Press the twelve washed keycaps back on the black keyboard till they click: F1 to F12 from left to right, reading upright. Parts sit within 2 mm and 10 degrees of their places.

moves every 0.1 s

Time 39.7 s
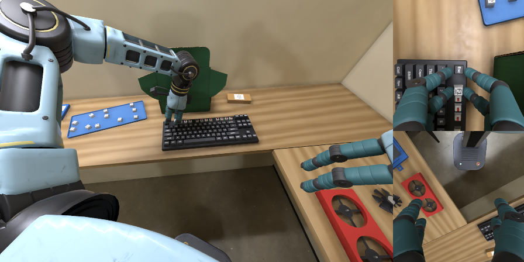C551 R559557268500600500408500540112t519434631i519566631m481566631r481434631e619530229 L474610355470595496487500599016t519516631i519484631m481485630r481515630e433526319

L499489499r500501500
L499487498m500499501r500501501
L499490498t500495500i500505500m500503501r500498501
hold
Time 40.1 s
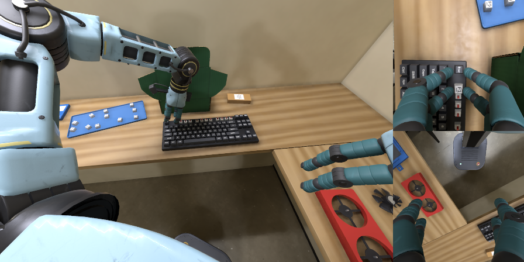C551 R559557268500600500408500540112t519434631i519566631m481566631r481434631e619530229 L474607355470595496487500599013t519514631i519485631m481485631r481515631e432524318

L499498499t500495500i500505500m500505500r500496500
L499501499t500497500i500504500m500505500r500496500
L499502499t500497499i500505498m500505498r500496499
L499504499t500499500i500502500m500502500r500497500
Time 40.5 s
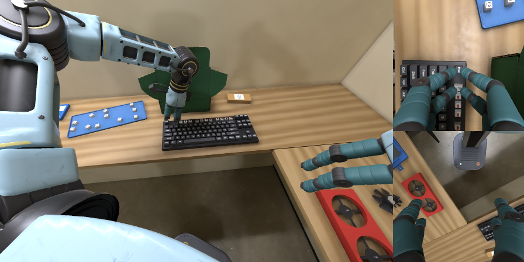C551 R559557268500600500408500540112t519434631i519566631m481566631r481434631e619530229 L474607355470595496487500599003t519510631i519491631m481491630r481511631e432524318

L499506499t500497499i500505498m500504498r500496499
L498508499t500501500i500499500m500499500r500501500
L498508499t500500501i500499501m500499501r500500501
L498508499i500498501r500501501
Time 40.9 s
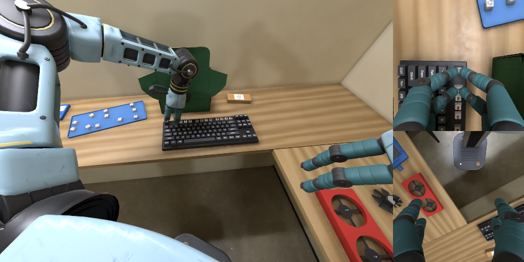C550 R559557268500600500408500540112t519434631i519566631m481566631r481434631e619530230 L474608355470595496487500599002t519510631i519491631m481492630r481509630e432525318

L498508499
L498508499m500498502
Lm500497502r500501501
Lt500500499r500501502
hold
Lm500496503
hold
L498506499t500507500i500493500m500489502r500509502
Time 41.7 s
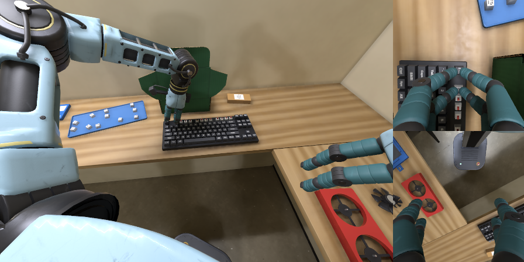C550 R559558269500600500408500540112t519434631i519566631m481566631r481434631e619530230 L474608356471596497487499599002t519509631i519491631m481492630r481509631e432525319

L498498499t500510500i500490500m500483502r500514502
L496490499m500481502r500516502
L486485500500505497500m500490500r500517502
L473484499500512493500m500498499r500505500
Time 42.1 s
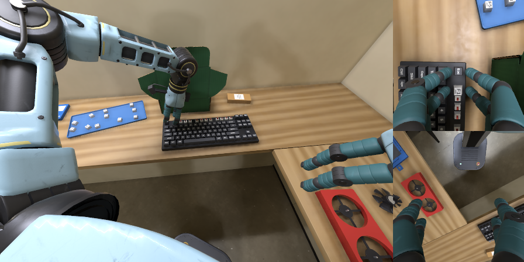C551 R559557268500600500408500540112t519434631i519566631m481566631r481434631e618530229 L473607355471595496488500599021t519519631i519482631m481476632r481522632e430524317

L452489497500521487500m500504499r500498499e432513475
L435495498499530484500r500495499e413531463
L421499499497537482500
L414503500496542483500m500502500
